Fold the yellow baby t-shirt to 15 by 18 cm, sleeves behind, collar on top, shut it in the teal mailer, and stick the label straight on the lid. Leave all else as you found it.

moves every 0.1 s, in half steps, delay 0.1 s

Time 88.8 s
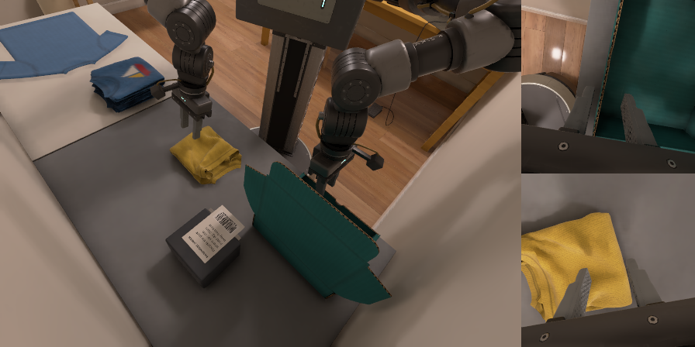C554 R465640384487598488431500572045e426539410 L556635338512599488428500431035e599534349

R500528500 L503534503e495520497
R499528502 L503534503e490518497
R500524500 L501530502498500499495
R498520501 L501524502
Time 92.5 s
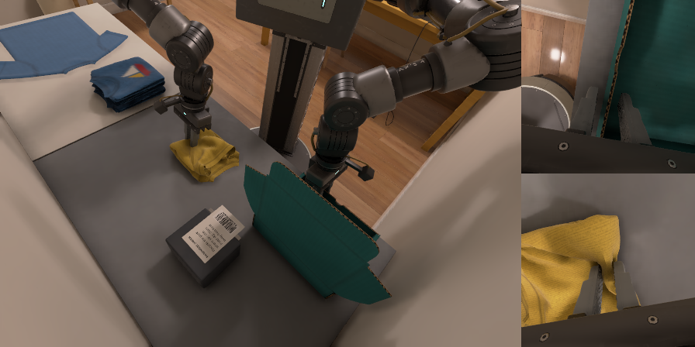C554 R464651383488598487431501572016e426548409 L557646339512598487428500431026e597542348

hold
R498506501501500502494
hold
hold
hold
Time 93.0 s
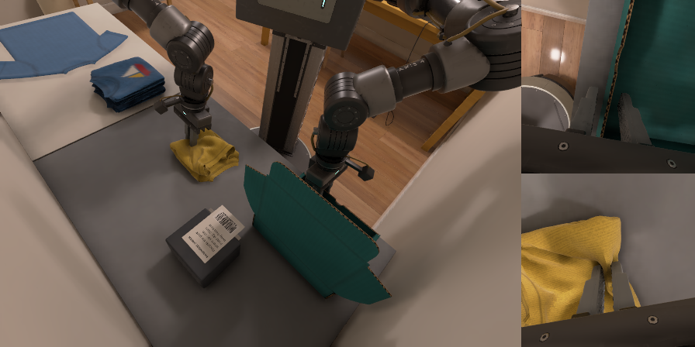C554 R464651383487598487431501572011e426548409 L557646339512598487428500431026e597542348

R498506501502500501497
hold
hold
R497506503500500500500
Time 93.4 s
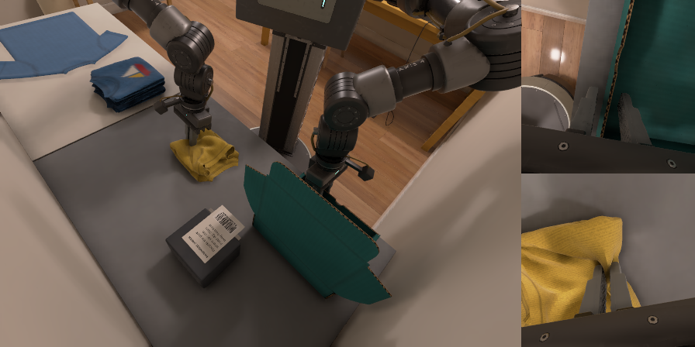C554 R464651383487598488431500572007e426548409 L557646339512598487428500431026e597542348

hold
hold
hold
R499508502
hold
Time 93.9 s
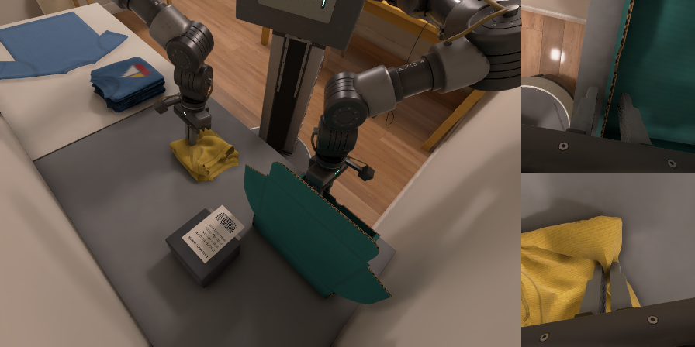C554 R464651383488598487431501572007e426548409 L557646339512598487428500431026e597542348

R498506501
hold
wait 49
L500500500500500500496
hold
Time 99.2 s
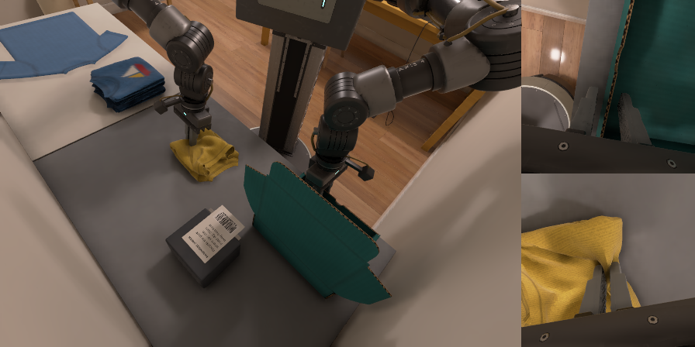C554 R464651383488598487431501572007e426549409 L557645339512598487428500431026e597542348

L500500500500500500496
hold
L498500499500500500496
hold
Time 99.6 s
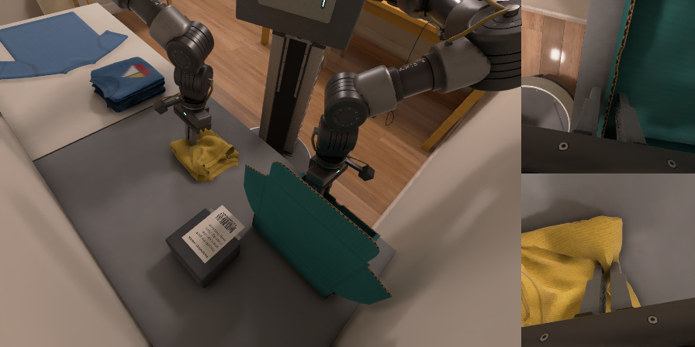C554 R464651383488598487431501572007e426549409 L557645339512598487428500431015e598541348

L498500499500500500496
hold
L500502500500500500497
hold
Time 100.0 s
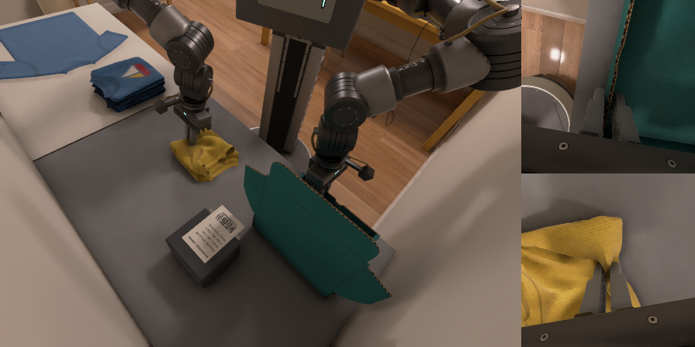C554 R464651383488598487431501572007e426549409 L557645339512598487428500431006e597541348

L500500500500500500497
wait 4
L498500499500500500506
hold
hold
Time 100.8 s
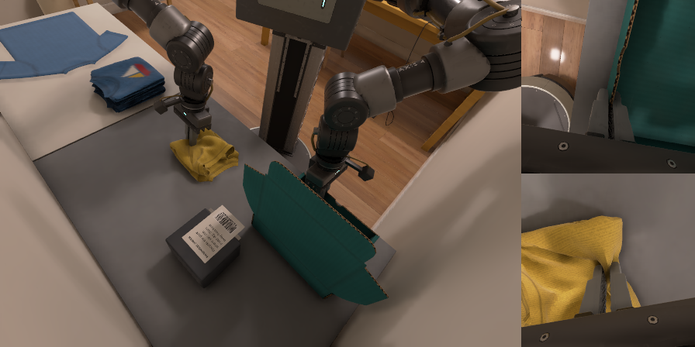C554 R464651383488598487431501572007e426549409 L557646339512598487428500431003e597542348

hold
L500500500
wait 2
R499502502
R499496502502500501500
R498490501
R498482501
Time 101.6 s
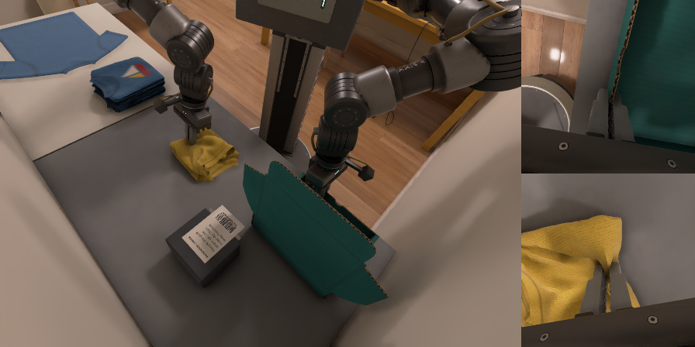C554 R464650384488598488431500572006e426548409 L557646339512598487428500431003e598542348

R500474500500500500495
R500470500
R500468500
R500468500502500501500
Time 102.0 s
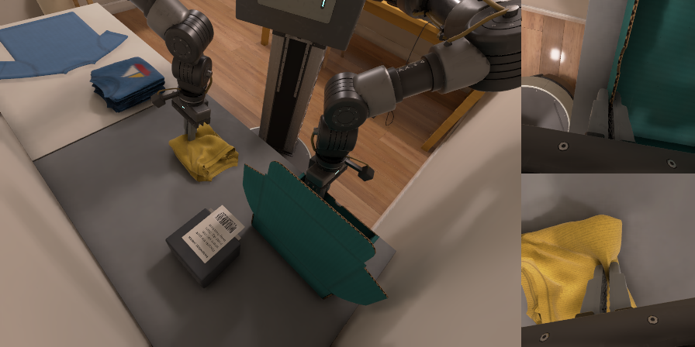C554 R464645384488598488431500572004e425544410 L557646339512598487428500431003e598542348

R499468502
R499468504
R496468507
R493466511
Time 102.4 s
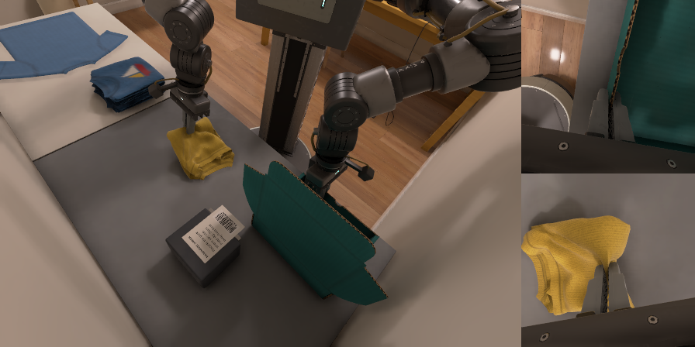C554 R464638384487599489431500572004e425539411 L557646339512598487428500431003e598542348

R490464514
R488460513
R489460518
R489460518e489462520
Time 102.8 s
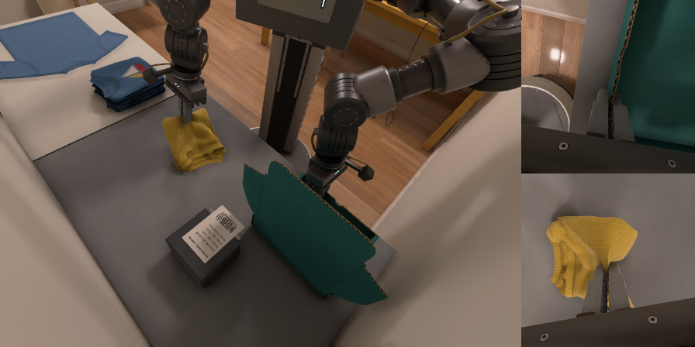C554 R462630387487599488431500572004e422533414 L557646339512598487428500431003e598542348

R487464519
R487464519
R487464519
R485466519
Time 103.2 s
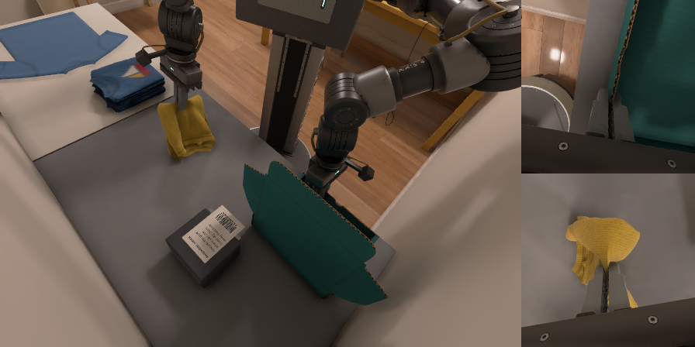C554 R459622391487599488431500572004e419526419 L557646339512598487428500431003e598542348

R486468521e491462525
R486468521e497450526
R483468524e492456531
R483468526
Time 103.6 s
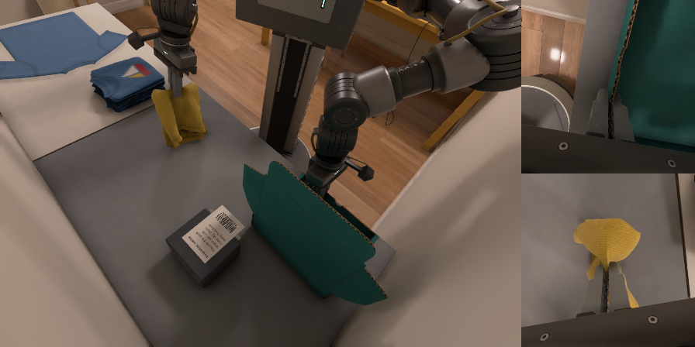C554 R456615395487599488431500572004e417518424 L557646339512598487428500431003e598542348

R480466528
R478466529
R477468531
R480468530
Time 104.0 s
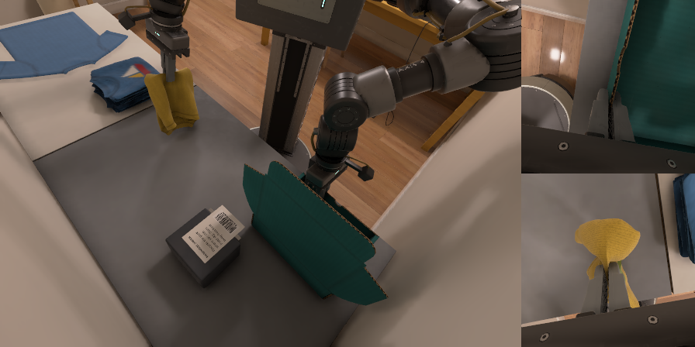C554 R452608402487599488431500572004e413512432 L557646339512598487428500431003e598542348

R480470528
R480472528
R483474526
R483476524
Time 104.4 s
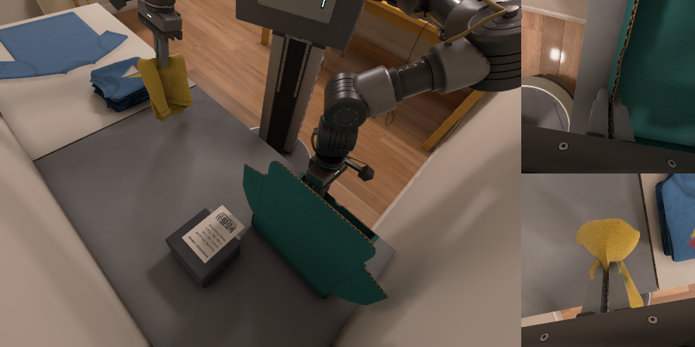C554 R448602408487599488431500572004e408508441 L557646339512598487428500431003e598542348

R486480521
R489484518
R493490512
R494494507
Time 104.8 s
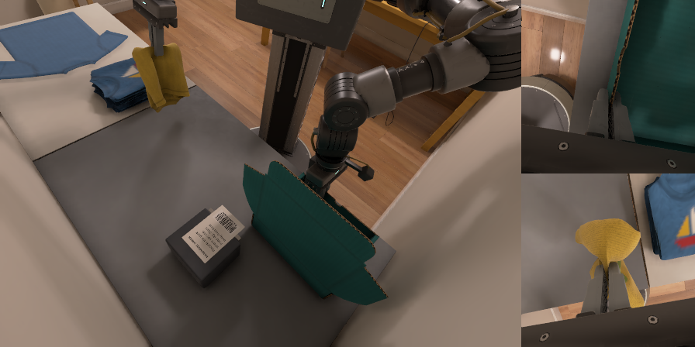C554 R445598412487599489431500572004e406506448 L557646339512598487428500431003e598542348

R497496503
hold
hold
hold
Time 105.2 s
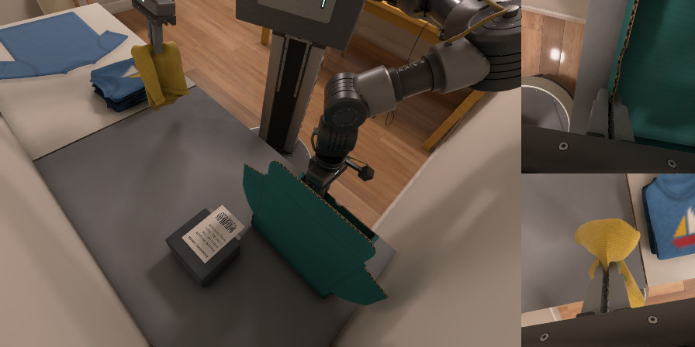C554 R444597412487599489431499572004e405506449 L557646339512598487428500431003e598542348

hold
hold
hold
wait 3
R497502503508500508500e530474481
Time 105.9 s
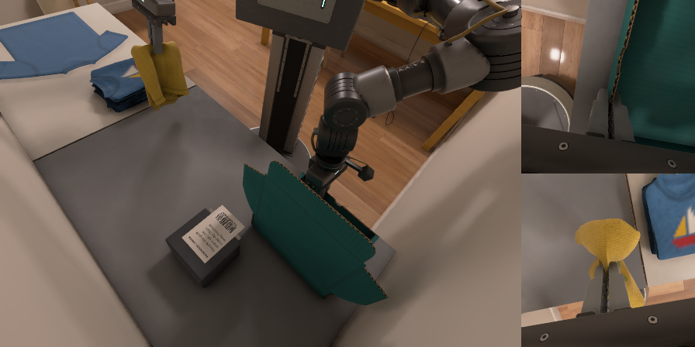C554 R444597412487599489431499572004e405506449 L557646339512598487428500431003e598542348

R494504507516500517500e556456459
R495504509521498522500e564466447
R494508513523498523500e557484443
R492512514521500522500e555494442
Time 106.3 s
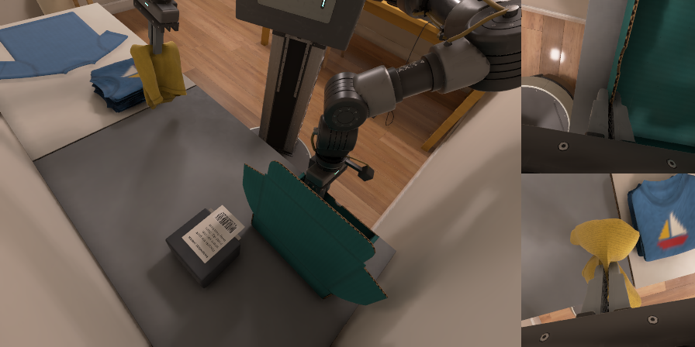C554 R443598414476597500431483571004e414500442 L557646339512598487428500431003e597542348

R490514516521500522500e563492442
R491516516521500522500e571490444
R494516515521500520500e566500445
R495516511521500520500
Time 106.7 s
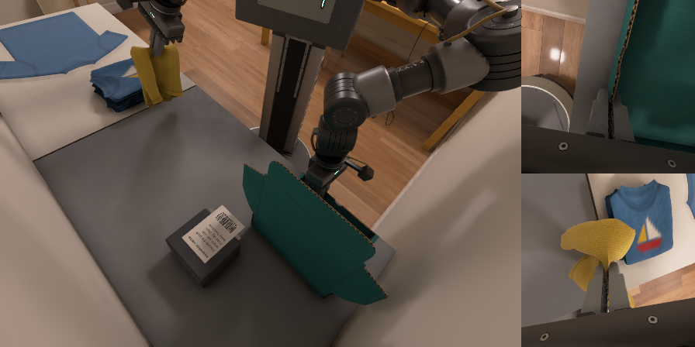C554 R441602417461591515436462566004e427498430 L557646339512598487428500431003e598542348

R495518509521500520500
R499522504516500517500e553524450
R505524497510500511500e550518460
R513524489506500508500e551514466
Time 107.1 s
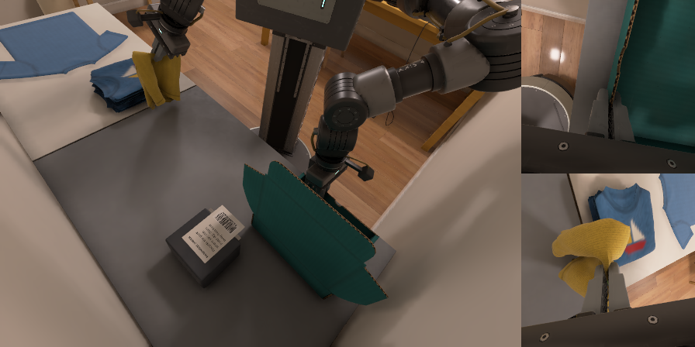C554 R441606419450582527442445560004e438502418 L557646339512598487428500431003e598542348

R517528482507500506500e551522464
R521532477507500506500
R524534471507500506500
R527534470506500508500
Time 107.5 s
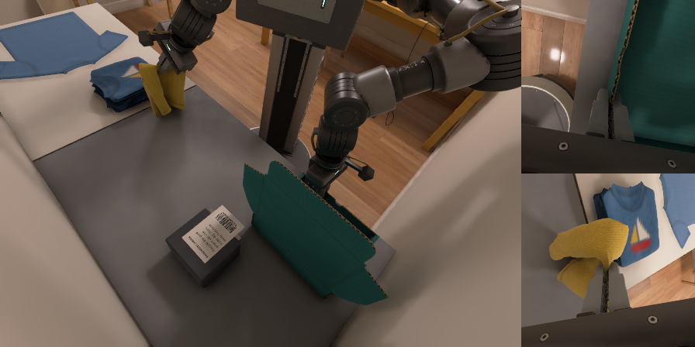C554 R445612414446579531445440557004e449507411 L557646339512598487428500431003e598542348

R527534470506500508500
R526530472507498506500
R526528474507498506500
R523528477
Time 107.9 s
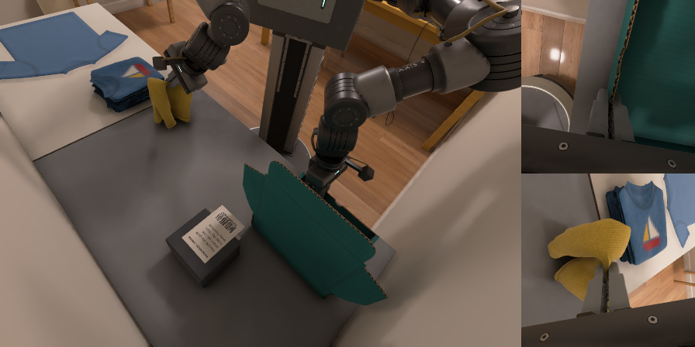C554 R450619408442574534447434554004e459516403 L557646339512598487428500431003e598542348

R520526479500500500500
R512514487
R503504495
R500500500
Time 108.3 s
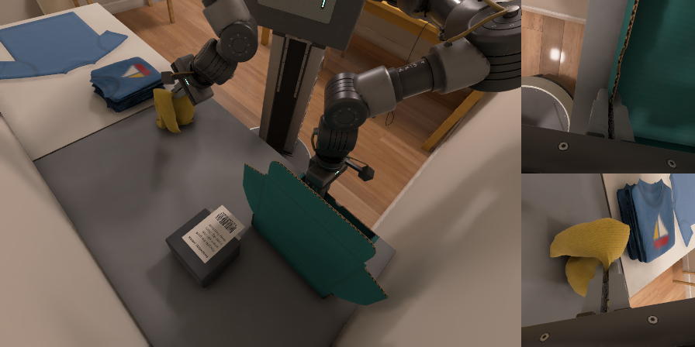C554 R454624404442574535448433553004e464522400 L557646339512598487428500431003e598542348

hold
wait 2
R509510490498502499500
R519520482
R523526477498500499500
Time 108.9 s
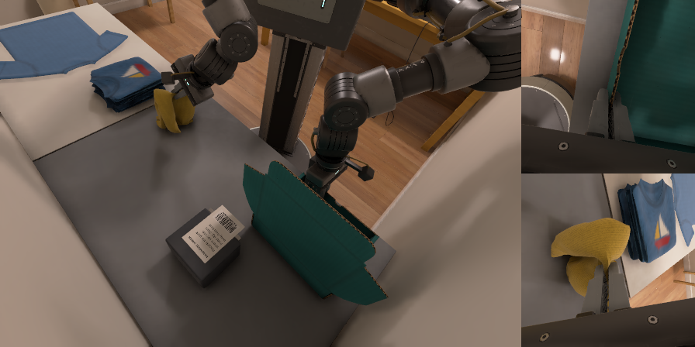C554 R454624403443574535448434554004e465523400 L557646339512598487428500431003e598542348

R523526477
R523522477499500498500
R520522479497500497500
R521522477
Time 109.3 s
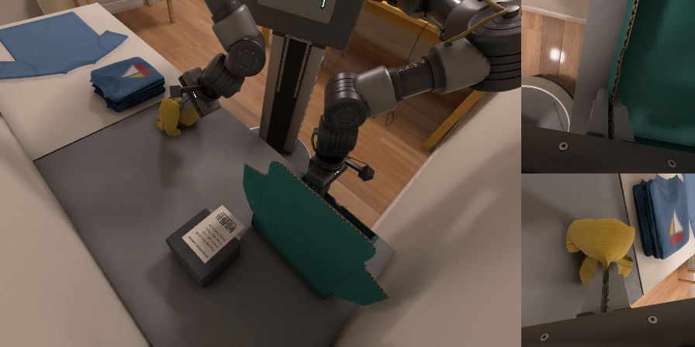C554 R459630398443575534448435555004e469528397 L557646339512598487428500431003e598542348

R520522479
R520520479498500499500
R520520480
R520520480499500498500
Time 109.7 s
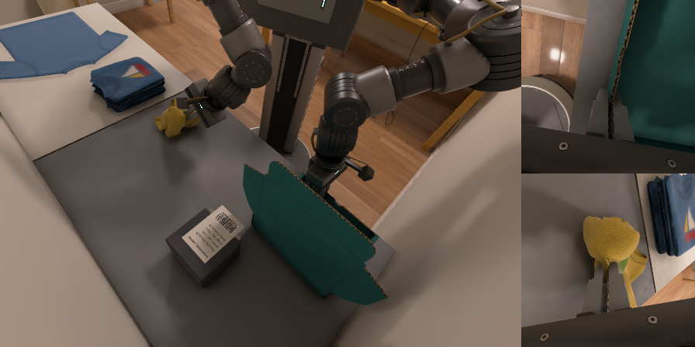C554 R463634393444576533447436556004e474533396 L557646339512598487428500431003e598542348

R518520480497500497500
R520520479
R520520479499500498500
R521520477499498498500
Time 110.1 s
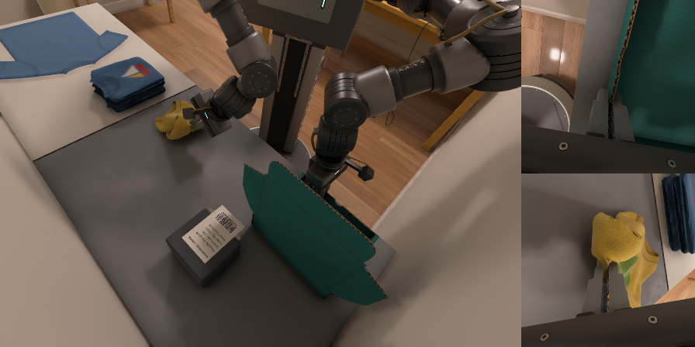C554 R468639389445577532446438557004e478537395 L557646339512598487428500431003e598542348

R520520479
R520520479496500499500
R520518479e509526498
R517518482497500497500
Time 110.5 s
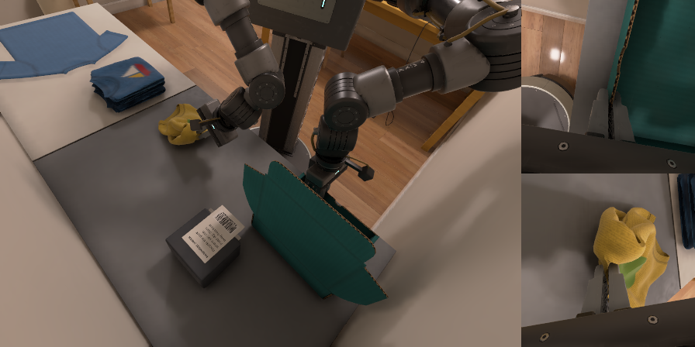C554 R472643384446578531445440558004e483542395 L557646339512598487428500431003e598542348

R517516484
R514514485499500498500
R511510489
R506506491496500499500
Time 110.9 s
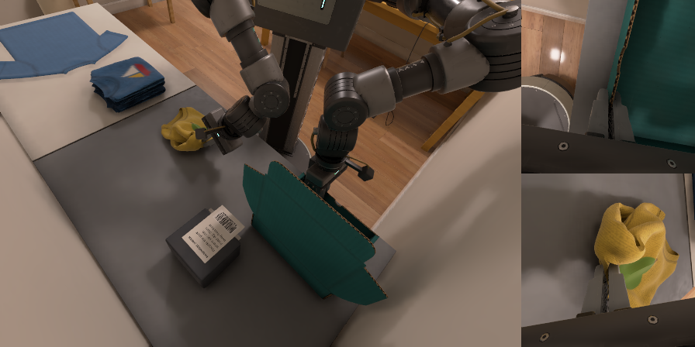C554 R475647380448580530444441559004e485547394 L557646339512598487428500431003e598542348

R505506495
hold
R500500500501500498500
R500500500
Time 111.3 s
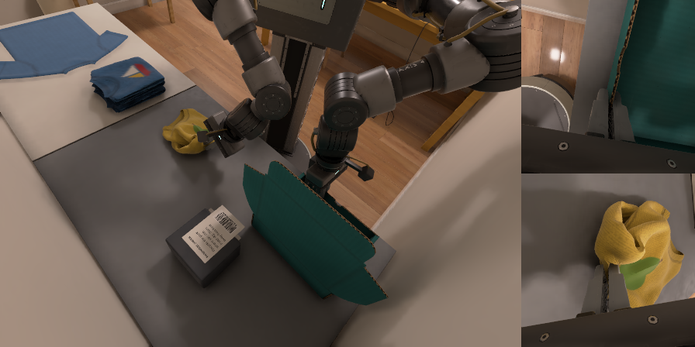C554 R477648379448581528444443560004e486548394 L557646339512598487428500431003e598542348

R500500500
hold
R500498500500500500510
R500500500500500500504
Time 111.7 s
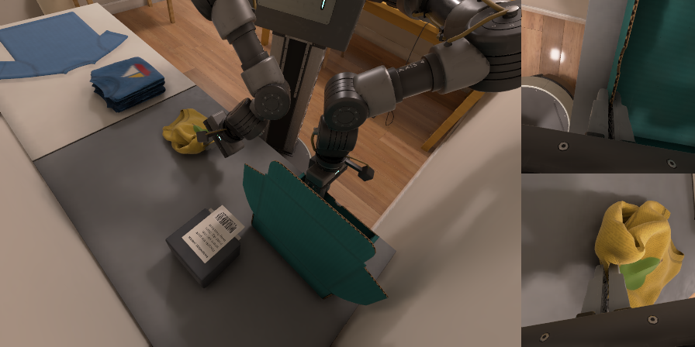C554 R477648379449581529443443560004e486548394 L557646339512598487428500431003e598542348

R500500500500500500505
hold
R500498500498500499507
R499496502
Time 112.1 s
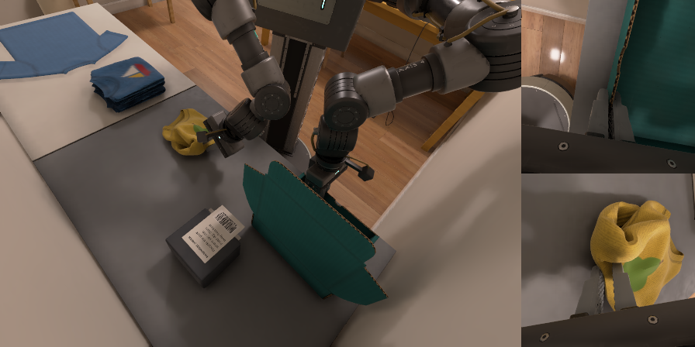C554 R477648379449581529443443560013e486548394 L557646339512598487428500431003e598542348

R500496500499498498500
R503496497497498495500
R506494493492500492500
R511492489490500489500
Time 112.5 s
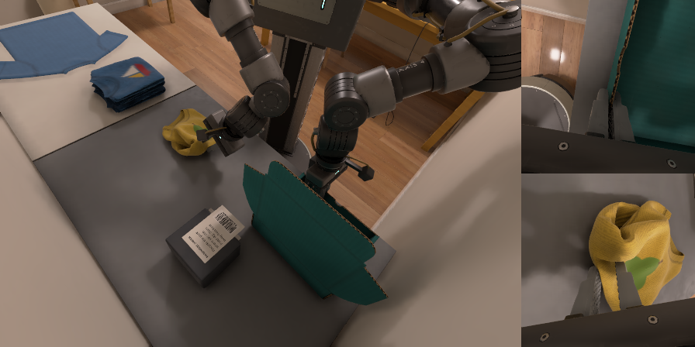C554 R477647379450582527442445560020e484547394 L557646339512598487428500431003e598542348

R514488485490500489503
R517486484490500491500
R515482483488500491505
R514482487490500489500
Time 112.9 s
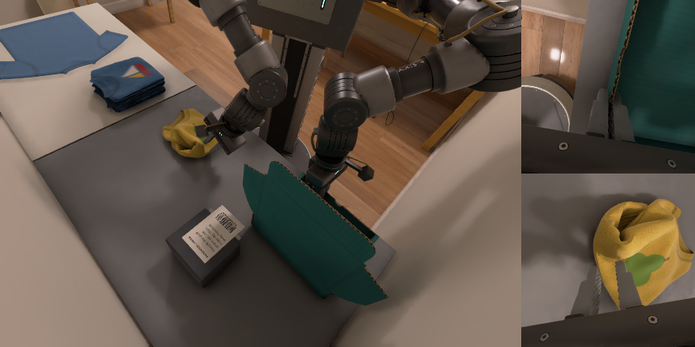C554 R480645376456587520438454564023e479542395 L557646339512598487428500431003e598542348

R509482490490502489500
R501480496490502489500
R494476500491500487505
R487468503492500485500
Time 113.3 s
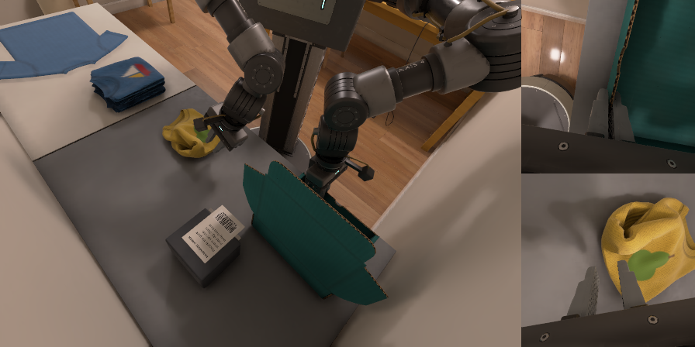C554 R482641374463592514436463567025e473537395 L557646339512598487428500431003e598542348

R480464505491500487503
R473460507493500488500
R471460509493500488503
R467458508493502486500
